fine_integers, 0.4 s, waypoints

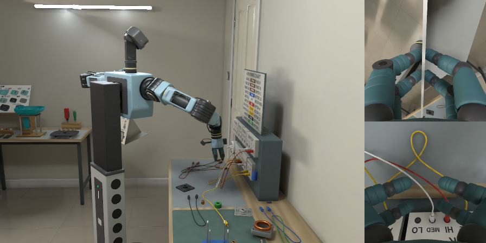R 405 -334 128, 10 -7 -99, 59 81 0, 30, tips 19 -23 109, 19 23 109, -19 23 109, -19 -23 109. L 246 519 360, -25 0 -97, 97 0 -25, 0, tips 19 4 129, 19 -9 129, -19 -9 130, -19 3 129. Base. Camera -796 -1581 713, 59 78 -21, 80 -60 1
40536,-33431,12765,9330,28767,-555,3048,1855,-2348,10920,1857,2320,10910,-1857,2317,10941,-1857,-2312,10934,24605,51923,35992,-20920,-20829,2710,0,1865,398,12895,1857,-854,12902,-1857,-939,12963,-1857,269,12942,0,0,0

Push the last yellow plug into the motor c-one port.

35349,-35329,13321,11114,28313,-570,3079,1856,-2362,10914,1857,2350,10900,-1857,2348,10932,-1857,-2344,10924,24722,51878,36075,-20904,-20820,2662,0,1906,-1398,11799,1757,2352,10502,-1757,2860,9666,-1757,-3132,10139,0,0,0
